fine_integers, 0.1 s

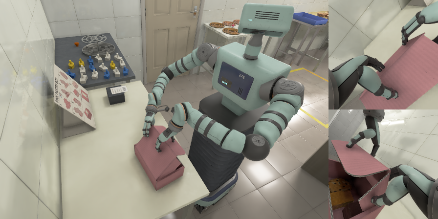R 516 -105 143, 33 50 -80, 70 44 57, 49, tips 12 8 104, 18 72 105, 3 68 106. L 499 18 175, -17 1 -99, -98 5 17, 64, tips 13 0 104, 18 -76 105, 3 -77 105. Base. Camera 830 433 871, -44 -60 -67, -83 56 5
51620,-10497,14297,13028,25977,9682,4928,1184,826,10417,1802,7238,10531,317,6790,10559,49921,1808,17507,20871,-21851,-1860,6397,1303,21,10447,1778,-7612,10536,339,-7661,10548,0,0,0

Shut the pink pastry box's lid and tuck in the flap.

51604,-12283,15200,13410,26355,8610,5628,1192,426,10417,1802,7643,10531,317,7295,10559,49761,1718,16982,21326,-22342,-901,5874,1300,-530,10554,1779,-7476,10633,338,-7706,10547,-3,10,1
